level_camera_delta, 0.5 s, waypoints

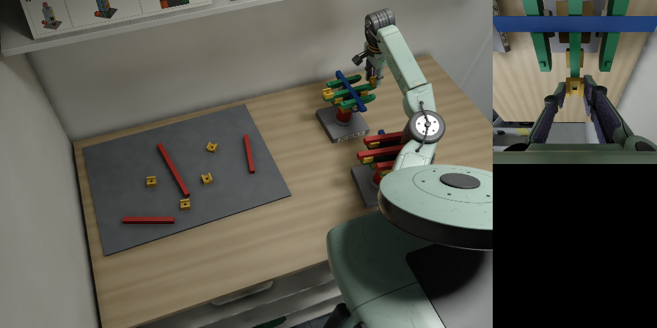R 455 1043 1109, 20 98 7, -34 0 94, 29. Base. Camera 1250, 1 81 58, 100 -1 0

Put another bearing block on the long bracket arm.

R499500500500500500515 B500500500
